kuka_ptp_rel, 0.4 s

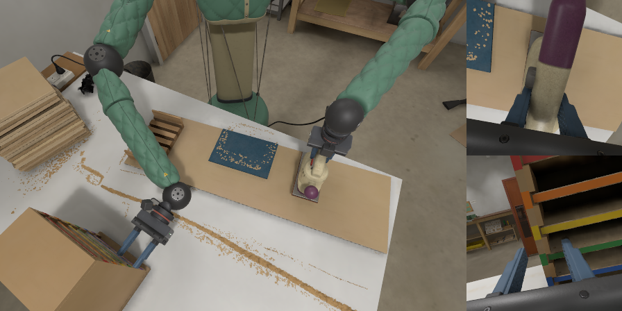R joints 74 28 -97 58 -13 -70 -68, 1142 -374 969, 81 -59 0, -59 -81 0, 50. L joints 89 39 -98 86 -91 81 -157, 890 214 987, 0 0 -100, 42 91 0, 34. Torso joints 746. Base. Camera 1246 -76 1669, -49 1 -87, 8 100 -3

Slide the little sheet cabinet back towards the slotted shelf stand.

R: PTP_REL {A1 0.00, A2 -3.28, A3 0.60, A4 -10.42, A5 -0.49, A6 7.50, A7 1.29}
L: PTP_REL {A1 0.01, A2 0.03, A3 0.00, A4 0.05, A5 -0.01, A6 0.00, A7 0.03}
L: GRIP(24.4)
